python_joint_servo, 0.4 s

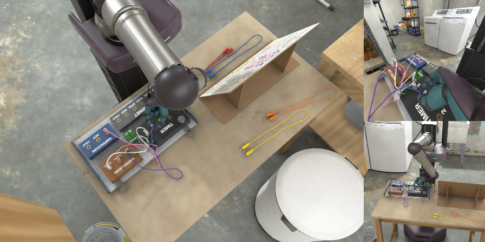R joints 9 82 26 121 96 -73 82, 257 -77 75, 31 -53 -79, -86 -51 0, 10, tips 15 29 124, 15 64 125, 6 44 74, -10 40 65, -21 38 58. Torso joints 867. Base. Camera 696 -234 1149, -33 21 -92, 63 77 -5
arm.servo_j([0.154, 1.423, 0.458, 2.118, 1.680, -1.266, 1.427])
arm.gripper.move(0.010)
arm.move_thumb(0.015, 0.029, 0.124)
arm.move_index(0.015, 0.064, 0.125)
arm.move_middle(0.006, 0.044, 0.074)
arm.move_ring(-0.010, 0.040, 0.065)
arm.move_little(-0.021, 0.038, 0.058)
torso.move(0.867)
base.move(0.000, 0.000, 0.000)

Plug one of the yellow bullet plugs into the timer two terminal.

arm.servo_j([0.156, 1.400, 0.488, 2.146, 1.701, -1.285, 1.435])
arm.gripper.move(0.011)
arm.move_index(0.015, 0.065, 0.125)
arm.move_ring(-0.010, 0.041, 0.066)
torso.move(0.865)
